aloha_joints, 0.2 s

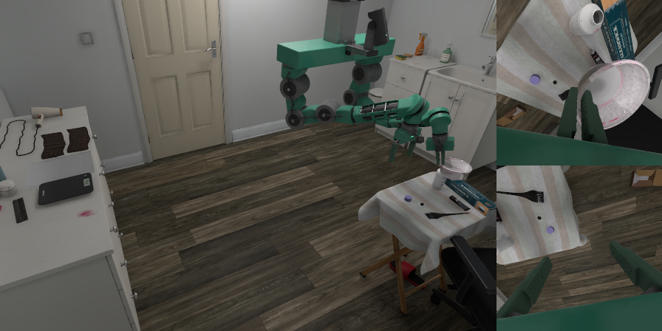R joints -30 12 88 12 121 147 151, 475 40 950, 0 0 -100, 0 -100 0, 104. L joints 1 -17 74 58 128 124 73, 531 281 864, 26 15 -95, 83 47 30, 9. Torso joints 274. Base. Camera 1261 -1129 1704, -75 38 -55, 45 89 0
[0.020, -0.289, 1.293, 1.010, 2.241, 2.162, 1.272, 0.08, -0.527, 0.210, 1.537, 0.212, 2.107, 2.563, 2.634, 1.00, 0.274, 0.000, 0.000, 0.000]

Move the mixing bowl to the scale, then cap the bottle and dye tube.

[0.019, -0.251, 1.375, 0.966, 2.157, 2.289, 1.180, 0.00, -0.527, 0.210, 1.537, 0.211, 2.107, 2.564, 2.634, 1.00, 0.274, 0.000, 0.000, 0.000]
